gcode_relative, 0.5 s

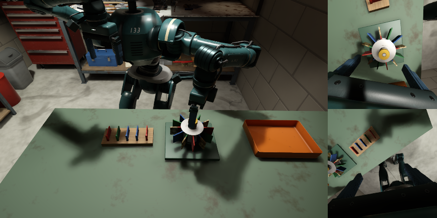R 346 68 310, 0 0 -100, 0 -100 0, 110. L 350 429 173, 0 -2 -100, -100 3 0, 110. Base. Camera 801 503 598, -67 -30 -67, -41 91 0

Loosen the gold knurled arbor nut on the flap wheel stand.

T2 G91 G1 X4.1 Y-2.8 Z-0.8 A1.3 B0.0 C-4.0 S110.0
